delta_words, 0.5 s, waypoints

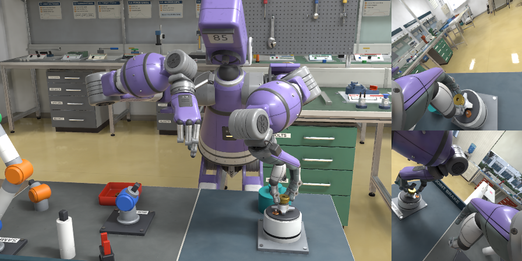R -15 348 1011, 0 100 0, 12 0 -99, 22, tips 15 21 124, 15 72 126, 6 43 74, -10 40 66. L 206 447 935, 0 100 0, -83 0 -56, 24, tips 15 -25 124, 24 -64 126, 6 -65 125, -10 -40 66. Base. Camera 558, 0 29 96, 100 1 0

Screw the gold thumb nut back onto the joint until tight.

R right 0 close 1t500500500i500500500m499501500r500500500 L down 1 cw 22 close 18t501482496i499509496m500505497r500500495 B500500500
